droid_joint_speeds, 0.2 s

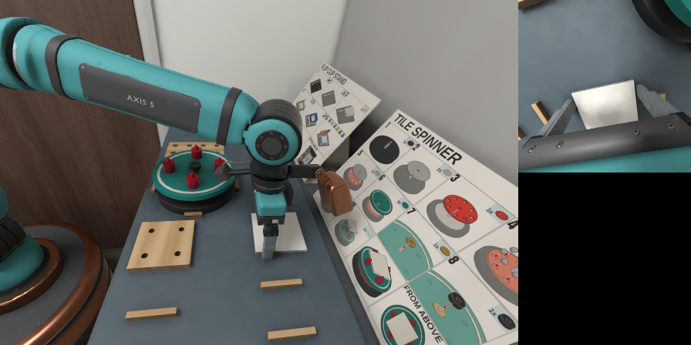R joints 36 22 79 0 79 -15, 718 -482 30, 0 -1 -100, 37 93 -1, 110. Base. Camera 526 -763 422, 41 69 -59, 88 -46 7

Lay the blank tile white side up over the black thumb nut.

[0.00, 0.01, -0.01, 0.00, 0.01, 0.00, 0.12, 0.000, 0.000, 0.00]
